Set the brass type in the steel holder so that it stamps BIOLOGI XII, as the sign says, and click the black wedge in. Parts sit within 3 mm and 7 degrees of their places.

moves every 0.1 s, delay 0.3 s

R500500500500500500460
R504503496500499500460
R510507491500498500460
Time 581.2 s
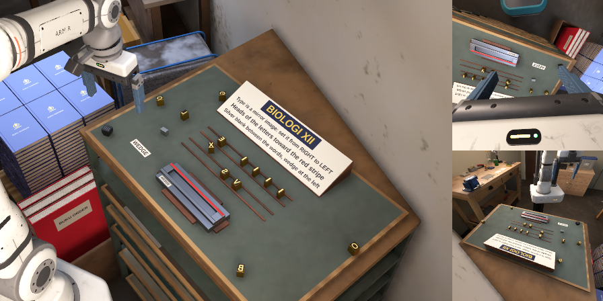C548 R443699463500600500410500543110e406622381

R520515481500492500460
R531523470500483500460
R539529463500473500460
R542531461500467500460
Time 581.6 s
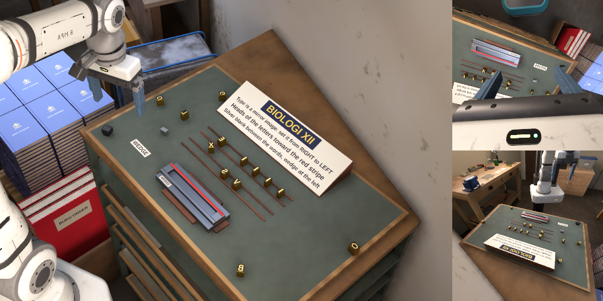C548 R446701461500600500409500541090e406622380

R542531461500463499465
R542531460500462499500
R542531460500461499500
R542532460500461499500
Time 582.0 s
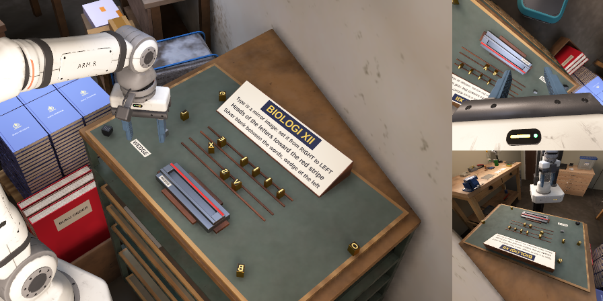C548 R461713447499600500400499504054e406622380

R542532460499461499500
R542532460499461499500
R542532460500461499500
R542532460500462499500
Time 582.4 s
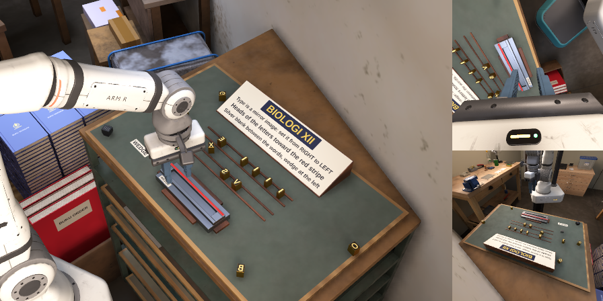C548 R478726431499600501413500451032e411622383

R541534461500463499500
R540537463499464499500
R535538467499471499500
R528538473499481499500
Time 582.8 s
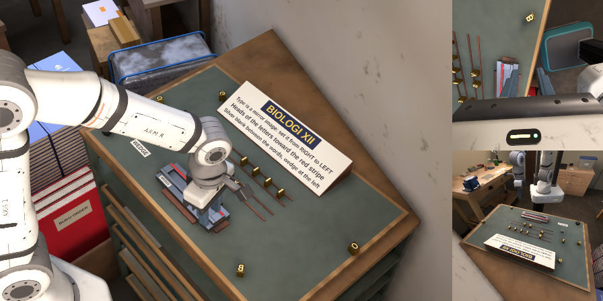C548 R494739415499600501450500414032e424624387

R519532483500491499500
R510522492
R503510497500499499500
hold
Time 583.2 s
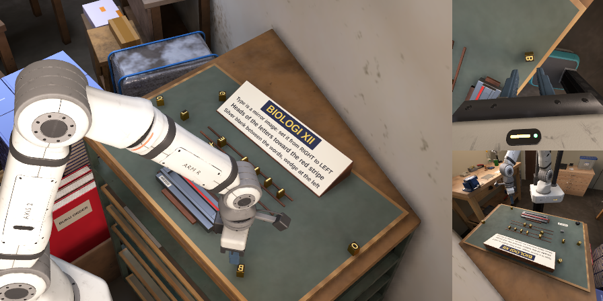C548 R507754403499600500483500402032e442629388

R500500500
hold
hold
R500503501
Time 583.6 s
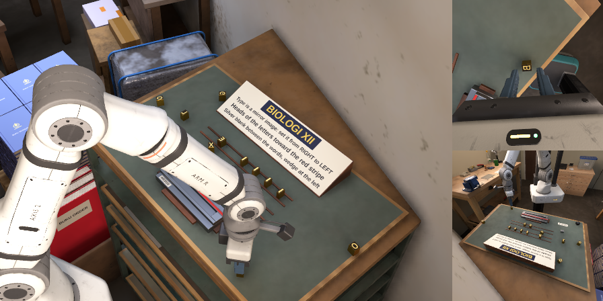C548 R509758401500600500484500401032e448631388

R499508501
R498515501
R499519501
R499517501
R500511500
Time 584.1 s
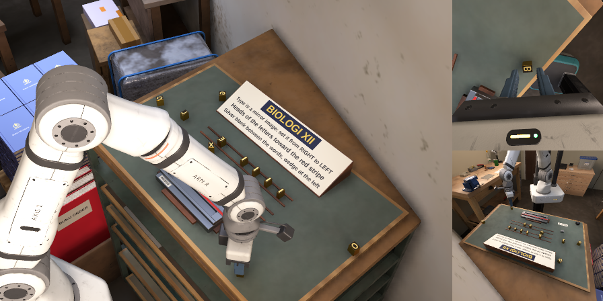C548 R509760402500600500484500401032e449632389

R500505500
hold
hold
hold
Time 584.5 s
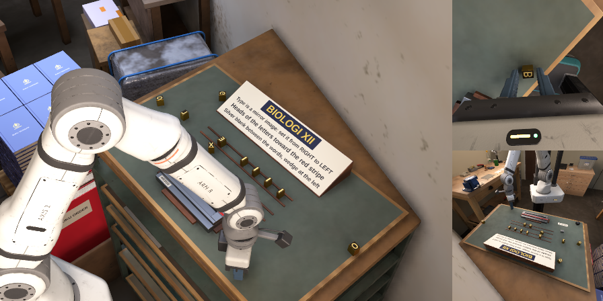C548 R508766402500600500484500401032e453634390

R499500500500500500468
hold
hold
hold
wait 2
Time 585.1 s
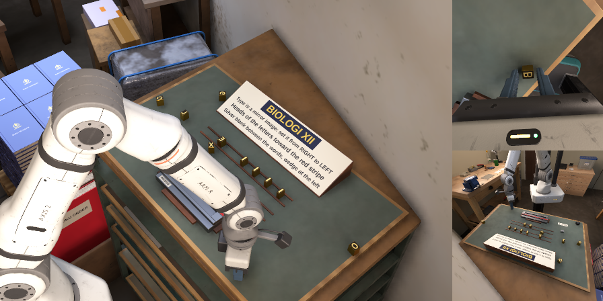C548 R508766402500600500484500401029e453634390

R500498500
R500494500
R499486502500502500500
R495473512500508500500
R490465525500516500500
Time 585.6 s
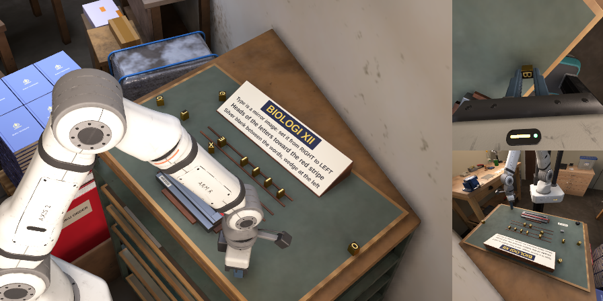C548 R508766402500600500484500401019e453634390

R482473542500526500500
R477487555500532500500
R474496562500535501500
R474498560501533501500
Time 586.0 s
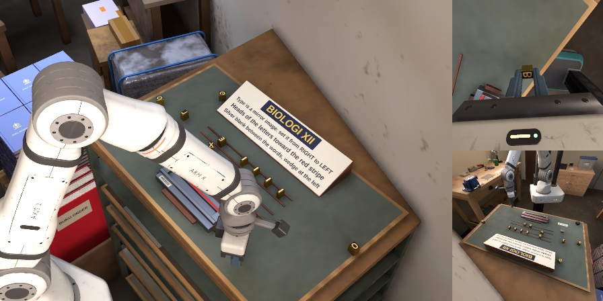C548 R506757407500600500473500404019e445630390

R478502549501525500500
R484506536501515500500
R492508519501507501500
R498507507
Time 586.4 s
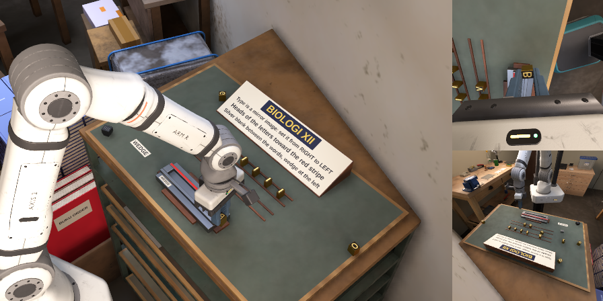C548 R496753430500600499433500425019e439629398

R500504500
R500502500
hold
hold
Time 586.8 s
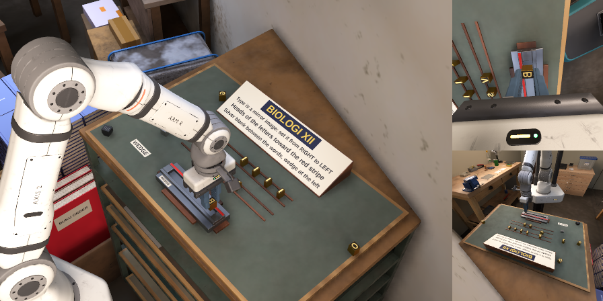C548 R492756439500600500424500436019e439630402

hold
R499501500500499500500
R498503500
R498505500
R499506500
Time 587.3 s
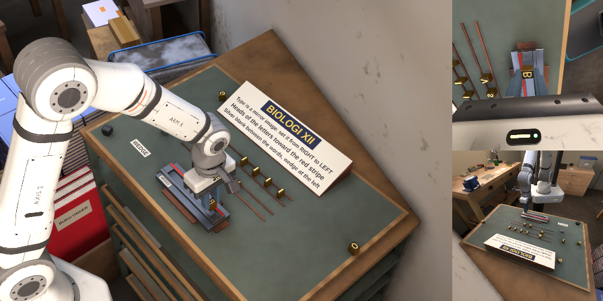C548 R492756439500600500424500435019e440630403

R500508500
R501508500
R501507499
R501506498
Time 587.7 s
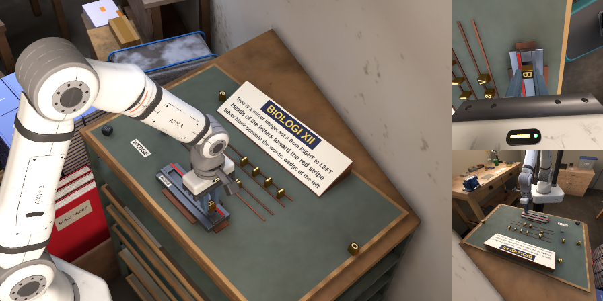C548 R491758439500600500424500435019e441631403

R501505498
R501504499
hold
hold
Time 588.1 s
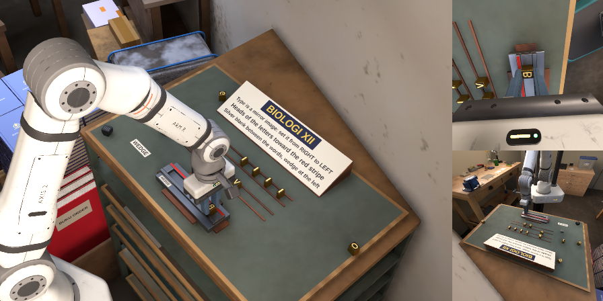C548 R492761439500600500424500435019e443632405

R500502499499499500513
hold
R500502500500500500500
hold
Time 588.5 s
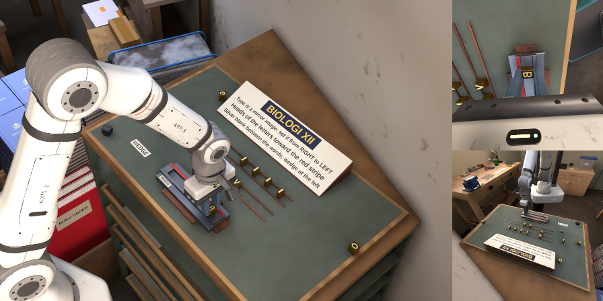C548 R492762439500600500424500435019e443632405

R500496500
R500490500
R509483503
R524477509
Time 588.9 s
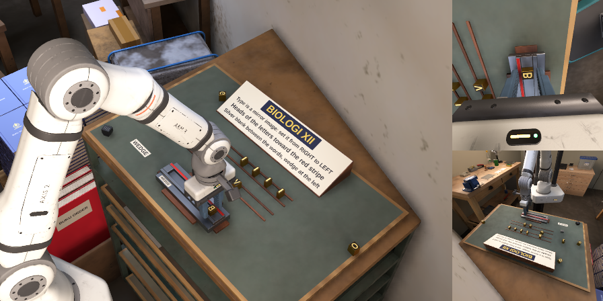C548 R492763439500600500424500435032e443633405

R540480516
R552491521
R558500523
R560503524
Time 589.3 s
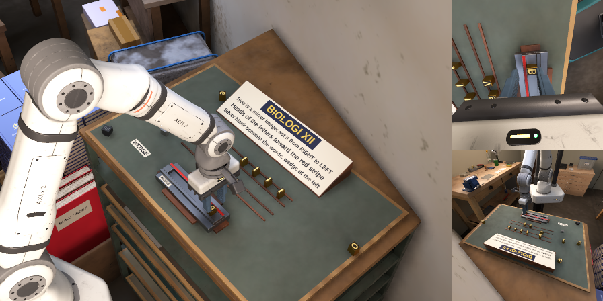C548 R496756440500600500424500435032e442632404

R556505523
R549508520
R536511514500501499500
R518512507
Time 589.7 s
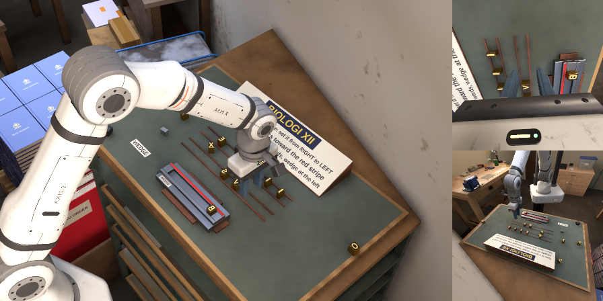C548 R518754449499600500424499435032e456640410

R505509502
hold
hold
hold
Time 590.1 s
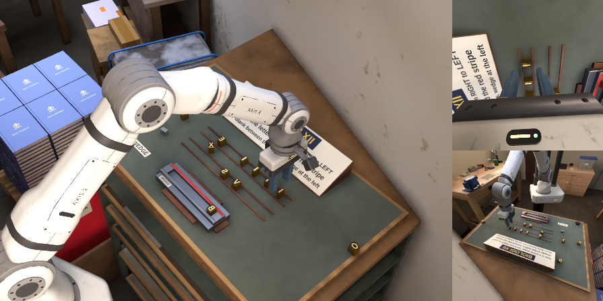C548 R533758456499600499424499435032e466650415

hold
hold
R499504500
R499509500
R499514501
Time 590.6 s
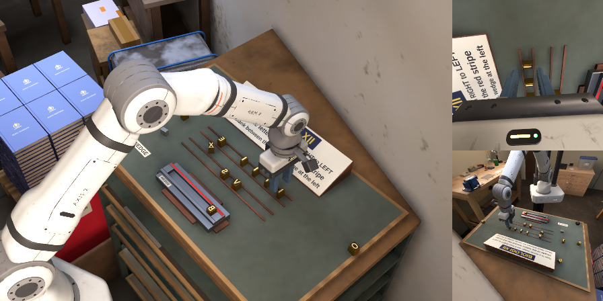C548 R533759456500600500424500435032e467651416

R500515501
R500512500
R500508500
hold
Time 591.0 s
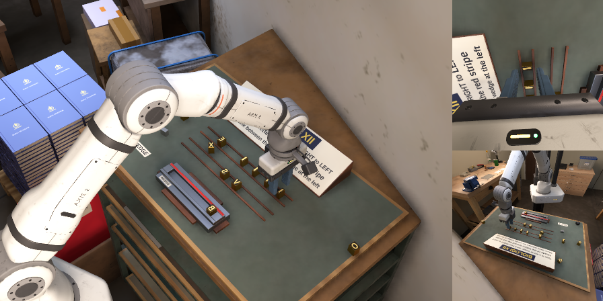C548 R533763456500600500424500435032e467652416

hold
hold
R500500499500500500468
hold
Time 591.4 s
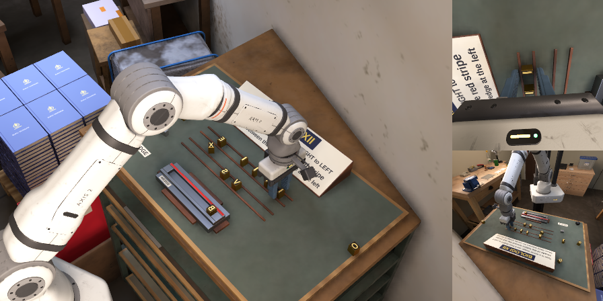C548 R533766456500600500424500435032e469654417

hold
R500499500
hold
hold
R500499500
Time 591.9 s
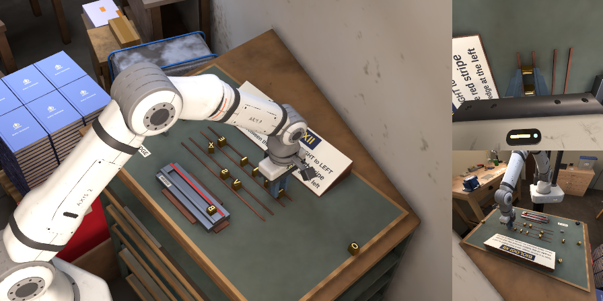C548 R533766456500600500424500435020e469654417

R500495500
R499488500
R492475498
R482467494
R465472489
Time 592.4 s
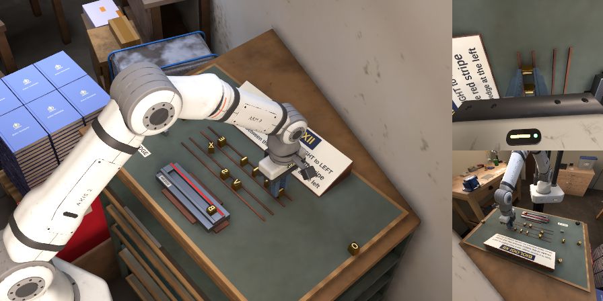C548 R533764456500600500424500435019e468653417

R451484485
R443492484
R442494483
R443496483
